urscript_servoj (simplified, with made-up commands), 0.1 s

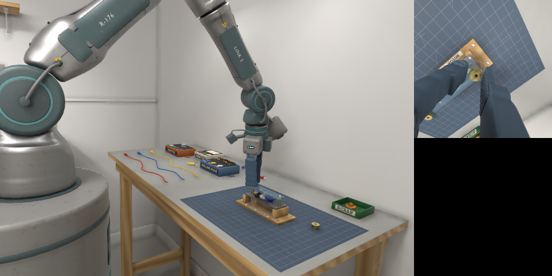R joints 5 38 106 14 29 36, 599 -19 77, 14 11 -98, 79 59 17, 25. Torso joints 243. Base. Camera 35 -644 344, 52 84 -17, 85 -52 4
servoj([0.0858, 0.6664, 1.8460, 0.2451, 0.5120, 0.6330])
rq_move(183)
set_torso([0.243])
set_base([0.000, 0.000, 0.0000])

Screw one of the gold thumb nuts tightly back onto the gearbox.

servoj([0.1043, 0.6937, 1.7907, 0.3000, 0.6371, 0.0273])
